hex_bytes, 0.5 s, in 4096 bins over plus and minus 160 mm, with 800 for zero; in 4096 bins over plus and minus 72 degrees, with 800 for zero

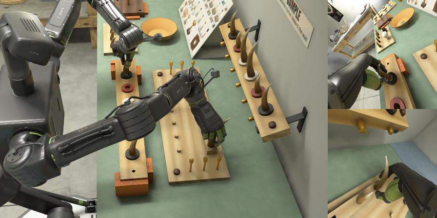R 182 1025 957, 8 99 7, 61 1 -79, 38, tips 15 20 124, 24 73 125, 6 73 125, -10 40 66, -21 39 60. L -123 983 1290, -7 100 2, 29 4 -96, 9, tips 15 -35 124, 24 -58 125, 5 -60 125, -10 -43 56, -22 -42 51. Base. Camera 1089, 1 69 73, 100 -2 0

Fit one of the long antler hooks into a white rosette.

8008008008008008009B28008008008008008008008008008008008008008008007FD80D86F800800800FFF800800800800800800800800800800800800800800800800800800
